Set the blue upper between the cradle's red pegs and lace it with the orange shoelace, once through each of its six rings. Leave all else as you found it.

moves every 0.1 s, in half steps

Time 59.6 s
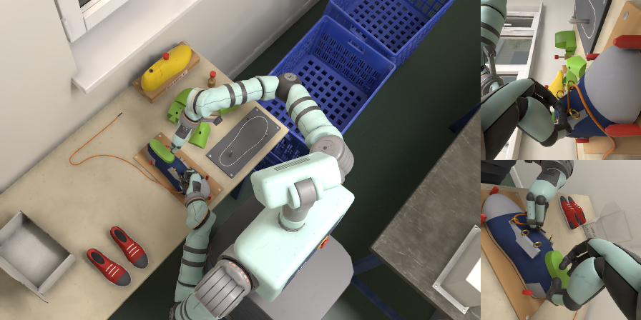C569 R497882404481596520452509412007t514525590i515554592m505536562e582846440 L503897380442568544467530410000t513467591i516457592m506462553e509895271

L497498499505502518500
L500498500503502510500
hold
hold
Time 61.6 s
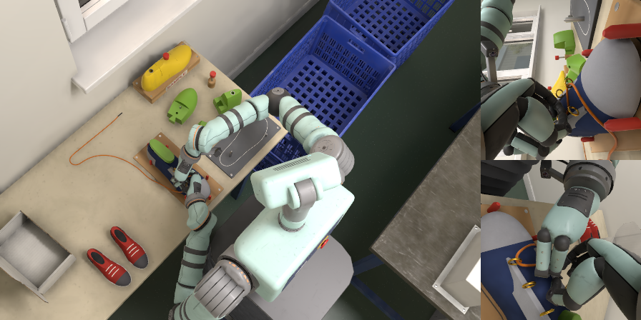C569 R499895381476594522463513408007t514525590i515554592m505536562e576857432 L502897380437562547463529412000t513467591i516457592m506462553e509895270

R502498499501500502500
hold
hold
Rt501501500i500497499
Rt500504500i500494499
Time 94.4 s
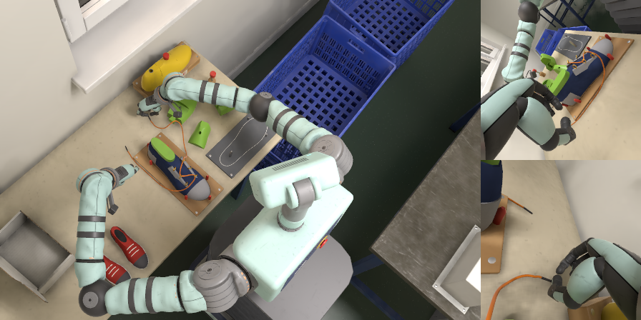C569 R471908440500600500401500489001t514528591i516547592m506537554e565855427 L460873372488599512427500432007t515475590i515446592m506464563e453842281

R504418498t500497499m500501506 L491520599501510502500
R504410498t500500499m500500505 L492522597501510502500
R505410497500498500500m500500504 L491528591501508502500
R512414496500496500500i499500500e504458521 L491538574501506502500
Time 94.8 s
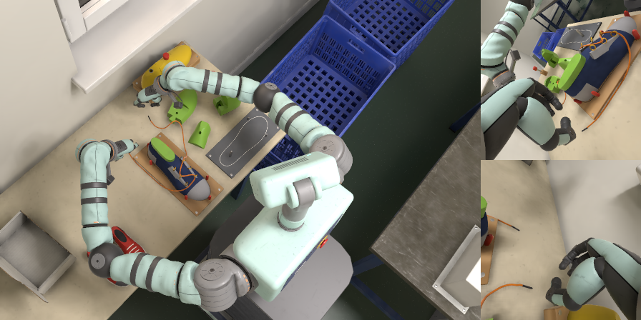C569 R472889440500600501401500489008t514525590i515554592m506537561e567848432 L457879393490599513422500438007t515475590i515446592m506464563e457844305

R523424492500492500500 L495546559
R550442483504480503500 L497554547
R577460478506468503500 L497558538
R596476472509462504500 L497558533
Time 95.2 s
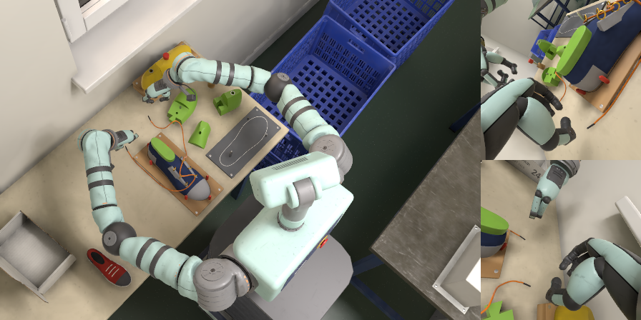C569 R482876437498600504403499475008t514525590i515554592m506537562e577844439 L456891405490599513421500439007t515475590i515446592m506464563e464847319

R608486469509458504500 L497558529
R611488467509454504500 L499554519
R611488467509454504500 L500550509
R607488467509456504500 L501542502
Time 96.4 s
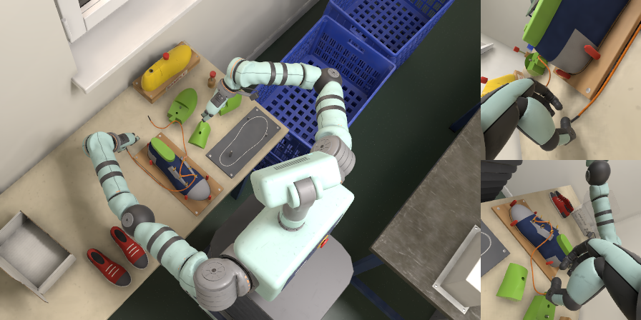C569 R523872426486598513434500425008t514525590i515554592m506537562e614843444 L455910410489599513421500439007t515475590i515446592m506464563e474851331

hold
R500498496 L502494495
L503494492
R498498496
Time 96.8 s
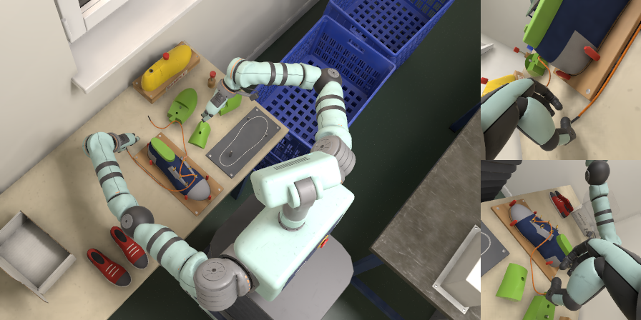C569 R523872426485598513433500425008t514525590i515554592m506537562e614843444 L455910410489599513421500439007t515475590i515446592m506464563e473851330

hold
hold
hold
L504504487
L507512478503502501500
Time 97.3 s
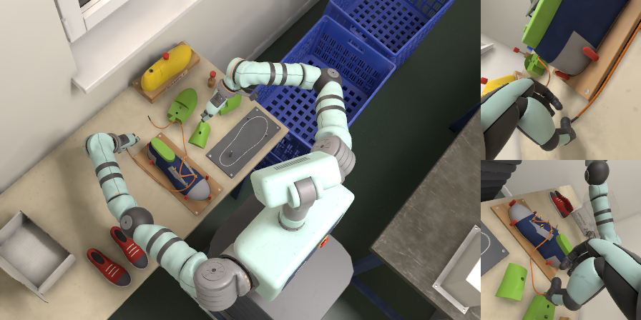C569 R522872426485598513433500425008t514525590i515554592m506537562e613843444 L455910409489599513421500439007t515475590i515446592m506464563e473852328

L505516484
L502516490
L502508495
hold
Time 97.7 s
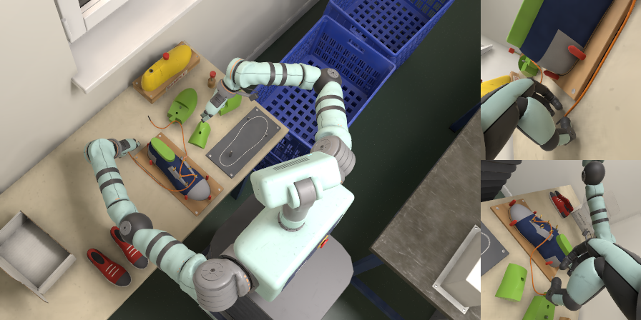C569 R522872426485598513433500425008t514525590i515554592m506537562e613843444 L456914407489598514420500439007t515475590i515446592m506464563e473855326

hold
hold
hold
L503500496
L503504496
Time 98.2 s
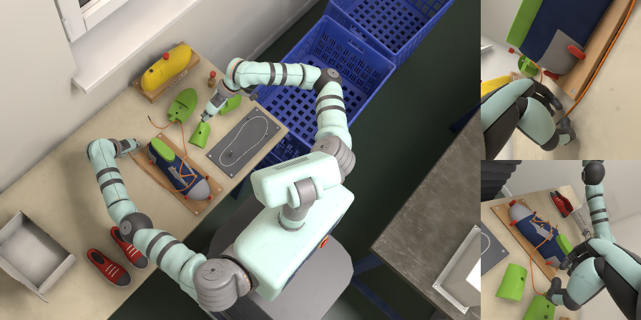C569 R522872426485598513433500425008t514525590i515554592m506537562e613843444 L456914407489598514420500439007t515475590i515446592m506464563e473855326

L501508497500498500500
L501506497
L503496496500500500500
L500496496i500499501
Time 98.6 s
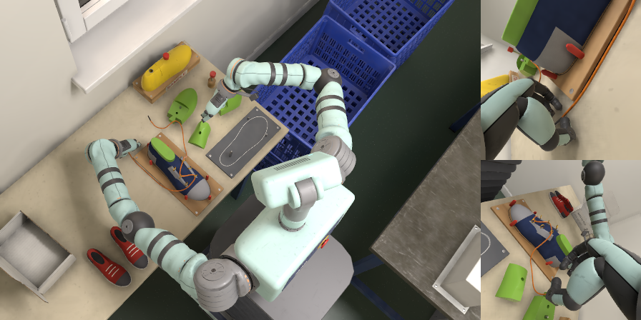C569 R523872426485598513433500425008t514525590i515554592m506537562e613843444 L456915407489598514421500439007t514475590i515447591m506464563e474855327

Li500499501
hold
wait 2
Lt500498500i500501501
Lt500495500i500504501
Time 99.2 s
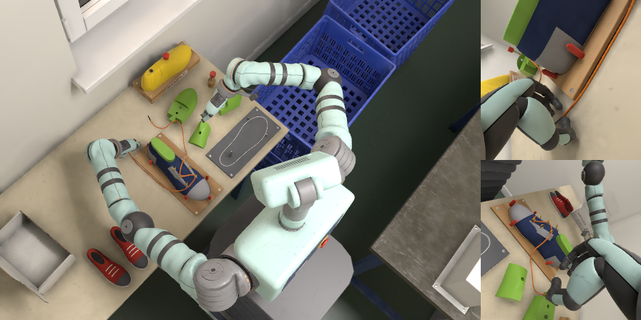C569 R522872426485598513433500425008t514525590i515554592m506537562e613843444 L456915407489598514421500439006t515474590i515447591m506464563e474855327

Li500505500
Lt500497500i500505500
Lt500498500i501505500
Li500504500
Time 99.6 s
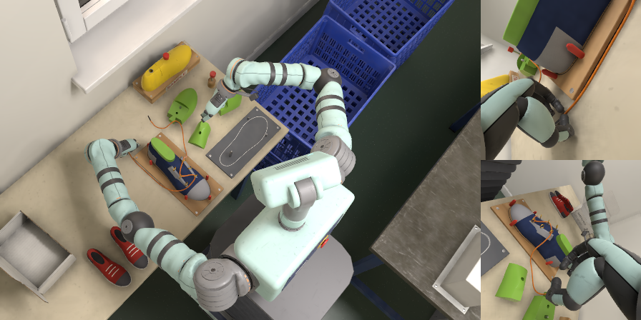C569 R522872426485598513433500425008t514525590i515554592m506537562e613843444 L456915407489598514421500439000t515470591i516453591m506464563e474855327

Lt500497500i500504500
Lt500497500i500504500
Lt500496500
Lt500496500i500504500
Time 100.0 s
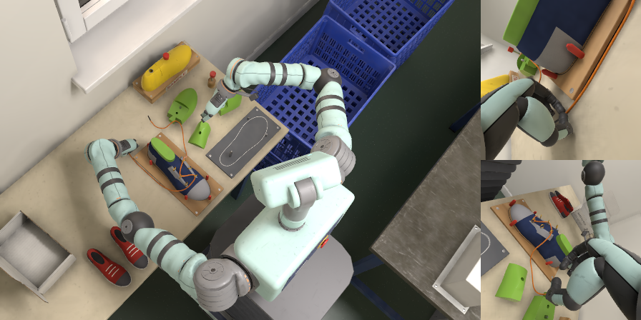C569 R522872426485598513433500425008t514525590i515554592m506537562e613843444 L456915407489598514421500439000t515467591i516456591m506464563e474855327

Lt500496500
L501500497t500495500i501504499
Lt501494496i501505496m500500499
L501500497t502488492i503511492m500500497
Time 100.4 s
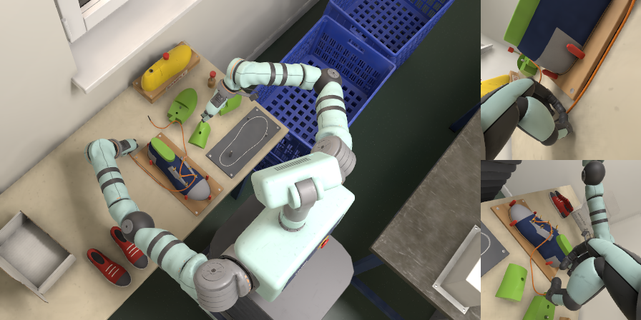C569 R522872426485598513433500425008t514525590i515554592m506537562e613843444 L456915407489598514421500439000t515467591i516456592m506464562e474855327

Lt503483488i504516488
L503498496m500500497
Lm500500497
hold
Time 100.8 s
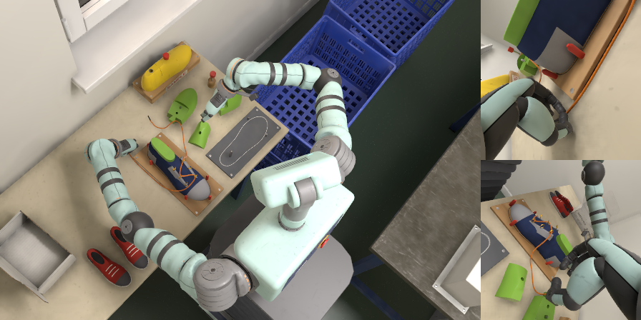C569 R522872426485598513433500425008t514525590i515554592m506537562e613843444 L456915407489598514421500439000t515467591i516457592m506463558e473855327

Lm500500497
hold
Lm500500497
hold
Lm500500498
Lm500499498
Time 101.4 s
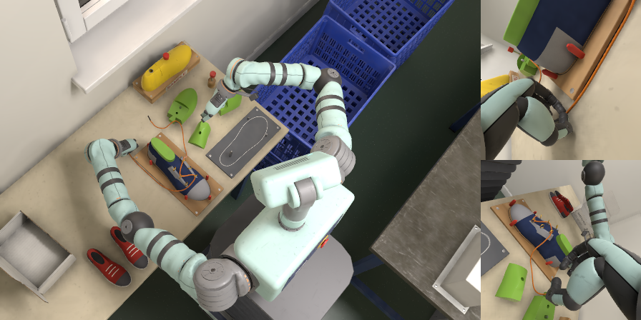C569 R522872426485598513433500425008t514525590i515554592m506537562e613843444 L456915407489598514421500439000t515467591i516457592m506463554e473855327

hold
hold
L502494495
L502490495
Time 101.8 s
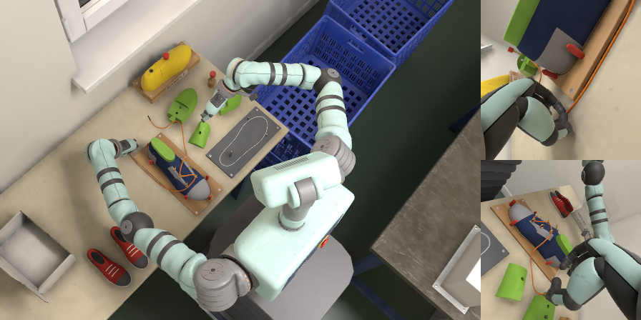C569 R522872426485598513433500425008t514525590i515554592m506537562e613843444 L456915407489598514421500439000t515467591i516457592m506462553e473855326

L501478497t502485490i503514490
L503466496t501489493i502510493
L501450493t501491495i502508495
L499440485503496501500
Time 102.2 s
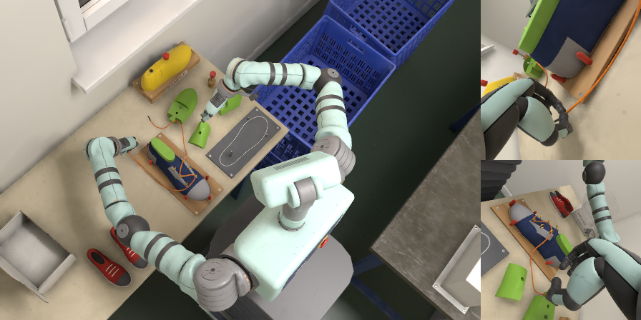C569 R522872426485598513433500425008t514525590i515554592m506537562e613843444 L456908407489598514421500439000t515467591i516457592m506462553e470854323

L496434466508492503500
L496432445513488502500t501490494i502509494
L509442427517482502500t502488493i503511493
L528454415518480504500t502486491i503512491
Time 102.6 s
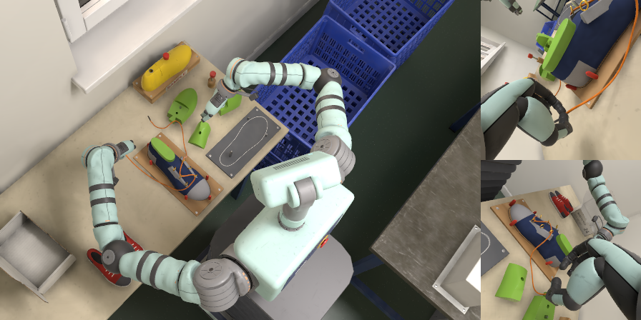C569 R522872426485598513433500425008t514525590i515554592m506537562e613843444 L456895397484596521427503431000t515467591i516457592m506462553e461856303

L550470411519480506500t502485490i503513490
L566482411521480505500t503483489i504515489
L576488417520480503500t503483488i504515488
L582490423518480504500
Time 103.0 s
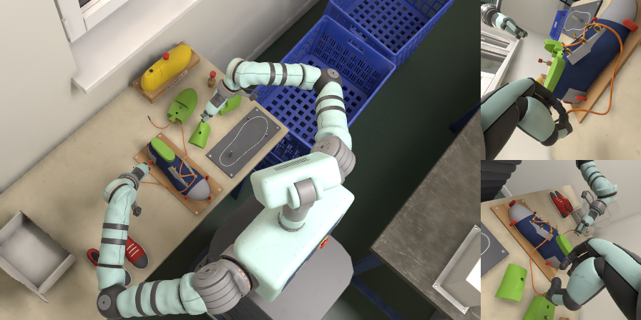C569 R522872426485598513433500425008t514525590i515554592m506537562e613843444 L469890378475591532439511422000t515467591i516457592m506462553e462861275

L593494436519480506500e550548422
L600496450521480505500e570572443
R501498497 L602500462518480504500e585584465
R498498492502498499500 L599504473516482505500
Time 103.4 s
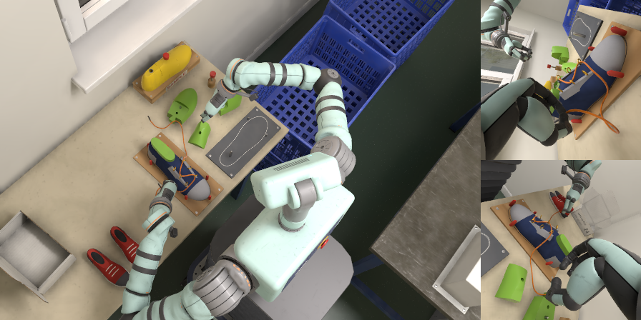C569 R522872426485598513433500425008t514525590i515554592m506537562e613843444 L490889366466585540451520415000t515467591i516457592m506462553e477875261

R487502475504494500500 L588510488516484505500
R475506457506490499500 L573518502513486504500
R462512436508486498500 L562524515508490503500t502487491i503512491
R452516421512482496500 L555528523506494503500t501491495i502508495
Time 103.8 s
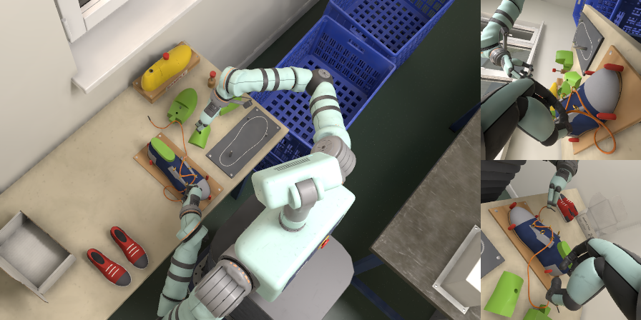C569 R518874419485598515438503422008t514525590i515554592m506537562e604845444 L506892366459580544459527413000t515467591i516457592m506462553e499890261

R451518419512480496500 L546530523505494502500
R460522428510484497500 L535530520505496502500
R477528447506488499500 L522524516504498503500
R491530466503492501500 L508520511
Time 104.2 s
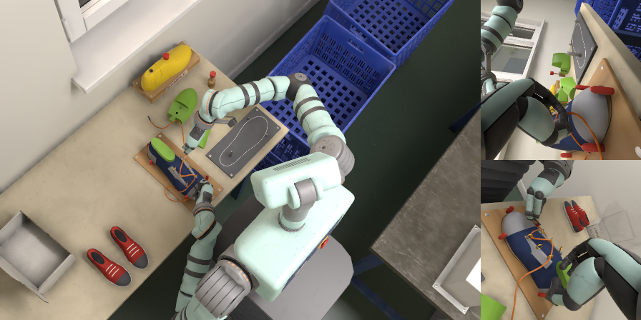C569 R508880402486597522450512414008t514525590i515554592m506537562e589848441 L515900372456577546462530412000t515467592i516457592m506462553e510894264

R500524482 L501514506
R503518494 L499506503
R504508495
L500498500
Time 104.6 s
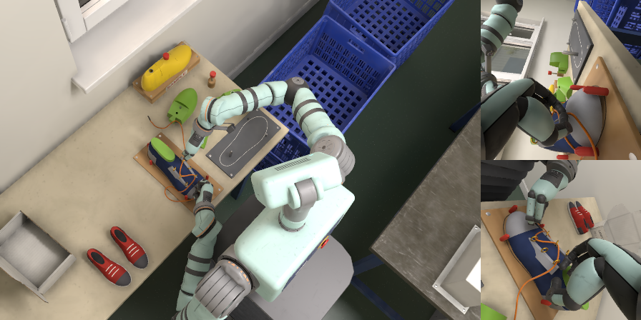C569 R508885400485596522451512414008t514525590i515554592m506537562e589852440 L515902373456577546462530412000t515467592i516457592m506462553e510894264

L499498498
hold
hold
hold
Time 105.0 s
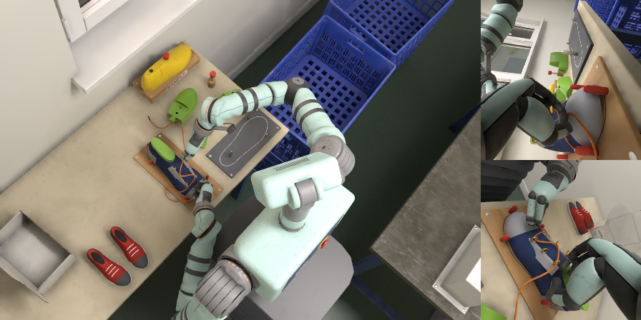C569 R508885400485596522451512414008t514525590i515554592m506537562e589852440 L514902373456577546462530412000t515467592i516457592m506462553e510894264

R500498500 L500498500
R501498502 L501500502
hold
hold
